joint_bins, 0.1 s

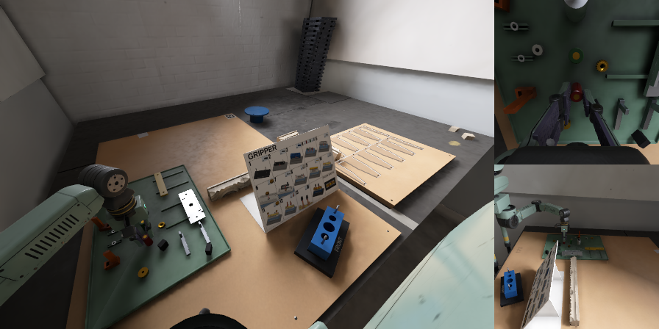R joints -71 92 83 118 85 95 132, 647 92 59, 0 0 -100, 2 -100 0, 20. Torso joints 607. Base. Camera 230 -45 577, 67 -41 -62, -52 -86 0

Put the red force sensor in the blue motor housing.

128 131 124 127 124 130 128 21 128 128 128 128
